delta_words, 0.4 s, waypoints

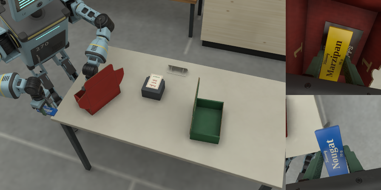R -628 1273 928, 0 100 0, -35 0 -94, 44. L -389 1393 1129, -1 100 2, -71 -2 71, 42. Base. Camera 1445, -6 78 62, 100 7 0

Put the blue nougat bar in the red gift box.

R right 0 close 2 L down 14 away 1 tipaway 0 open 14 B500500500
